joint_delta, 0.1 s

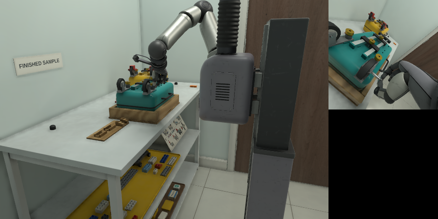R joints 156 31 43 135 -70 -90 169, 358 -157 918, 21 0 -98, -1 -100 0, 4, tips 15 26 90, 15 47 92, 6 38 52, -8 36 47. Torso joints 638. Base. Camera -31 799 1153, 33 -89 -31, -94 -34 -1

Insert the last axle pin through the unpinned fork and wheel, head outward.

R497499497495496501497496t500504498i500494497m500500500r500499501 B500500500
